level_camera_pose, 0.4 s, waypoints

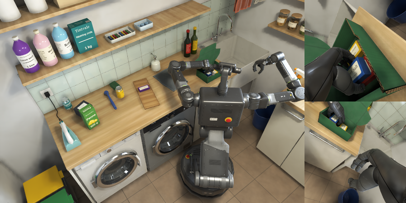R 779 1197 1447, 0 100 0, -48 -1 88, 25, tips 15 27 125, 24 67 125, 6 67 125, -10 40 66, -22 39 60. L 425 1361 1660, -21 93 31, -83 0 -56, 61, tips 15 -8 124, 21 -84 126, 5 -84 125, -13 -85 122, -27 -86 109. Base. Camera 1401, -5 72 70, 100 8 0
R695799612500600500452499588025t500500500i500500500m500500500r500500500l500500500 L606840665479593531417500444061t500500500i500500500m500500500r500500500l500500500 B500500500

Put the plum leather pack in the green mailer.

R695799612500600501452499588025 L605828664479593531417500444062
